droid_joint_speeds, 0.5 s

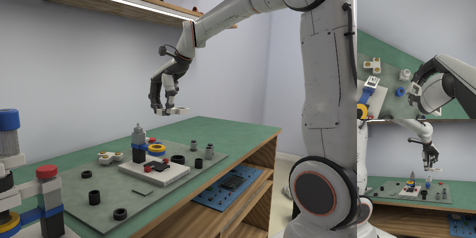R joints 7 5 97 -2 48 -29, 672 -22 198, 0 1 -100, 100 7 1, 31, tips 21 42 176, 34 94 177, 9 94 177, -14 60 79, -31 60 72. Torso joints 328. Base. Camera -117 462 359, 80 -56 -21, -57 -82 1

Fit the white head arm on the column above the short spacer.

[-0.33, -0.06, 0.06, -0.95, 0.11, 1.48, 0.88, 0.003, -0.001, 0.000, -0.001, -0.003, -0.001, 0.000, 0.000, 0.000, 0.000, 0.000, 0.000, 0.000, 0.000, 0.000, 0.000, 0.000, 0.000, 0.000]
